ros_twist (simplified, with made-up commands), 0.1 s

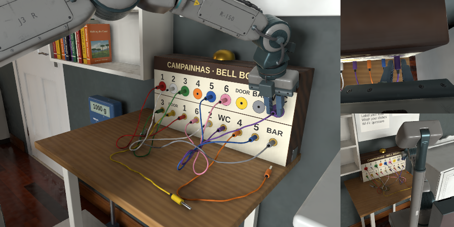R 817 -162 168, 42 8 -90, 18 -98 0, 17. Camera 160 -542 394, 58 75 -32, 79 -61 1

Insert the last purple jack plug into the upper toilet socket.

twist: {linear: {x: -0.001, y: 0.004, z: 0.000}, angular: {x: 0.00, y: 0.00, z: 0.00}}
gripper: {position: 0.024}
